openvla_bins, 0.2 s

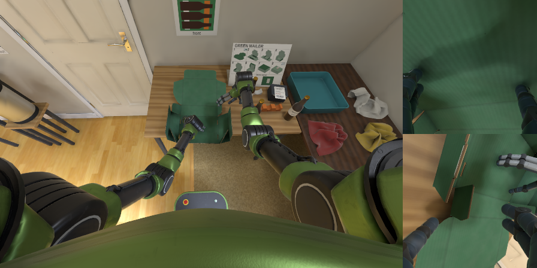R 151 -203 968, -52 40 75, -76 17 -62, 90, tips 0 -54 146, 12 52 147, -12 54 147. L -51 -64 1032, 22 9 97, -88 -41 23, 126, tips 0 75 146, 12 -74 147, -12 -74 147. Base. Camera 913, 2 -45 -89

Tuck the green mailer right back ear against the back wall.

126 124 130 133 162 141 141 128 134 128 128 121 128 128 123 128 128 128 128 128 128 128 236 128 128 128 128 128 128 128 128 128 128 128 128
